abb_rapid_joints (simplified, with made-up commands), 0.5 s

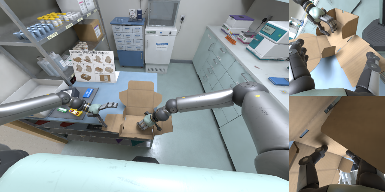R joints 79 26 -118 111 -30 -22 14, 416 39 867, 14 48 -87, -84 52 15, 49, tips 0 -34 145, 23 32 147, 0 33 147, -23 33 147. L joints 60 73 -94 94 -38 49 60, 412 260 939, -7 -88 -46, -60 41 -69, 126, tips 0 89 137, 23 -87 139, 0 -87 139, -23 -87 139. Torso joints 829. Base. Head 5 52. Camera 127 8 1549, 62 5 -79, 8 -100 0
T_ROB_R: MoveAbsJ [78.7,26.4,-118.3,111.2,-29.8,-22.2,14.0], v10, fine, tool0;
T_ROB_R: g_MoveTo 49.1;
T_ROB_R: Set_thumb [0.0,-34.3,145.1];
T_ROB_R: Set_index [23.0,32.2,146.8];
T_ROB_R: Set_middle [0.0,32.6,146.7];
T_ROB_R: Set_ring [-23.0,32.6,146.7];
T_ROB_L: MoveAbsJ [59.8,72.8,-94.2,94.1,-38.5,49.4,60.0], v10, fine, tool0;
T_ROB_L: g_MoveTo 126.1;
T_ROB_L: Set_thumb [0.0,89.0,136.6];
T_ROB_L: Set_index [23.0,-86.7,138.6];
T_ROB_L: Set_middle [0.0,-86.6,139.0];
T_ROB_L: Set_ring [-23.0,-86.6,138.6];
Set_torso [828.7];
Set_base [0.0,0.0,0.0];
Set_head [4.6,51.7];

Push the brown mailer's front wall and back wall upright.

T_ROB_R: MoveAbsJ [77.6,26.2,-118.6,109.8,-29.2,-20.6,13.5], v20, fine, tool0;
T_ROB_R: g_MoveTo 52.0;
T_ROB_R: Set_thumb [0.0,-37.3,146.1];
T_ROB_R: Set_index [23.0,36.2,146.8];
T_ROB_R: Set_middle [0.0,32.9,146.8];
T_ROB_R: Set_ring [-23.0,32.9,146.8];
T_ROB_L: MoveAbsJ [59.5,62.5,-94.6,76.1,-51.2,59.8,77.5], v150, fine, tool0;
T_ROB_L: Set_thumb [0.0,88.9,136.7];
T_ROB_L: Set_index [23.0,-86.4,138.8];
T_ROB_L: Set_middle [0.0,-86.5,138.9];
T_ROB_L: Set_ring [-23.0,-86.1,138.8];
Set_torso [827.8];
Set_head [4.5,51.6];
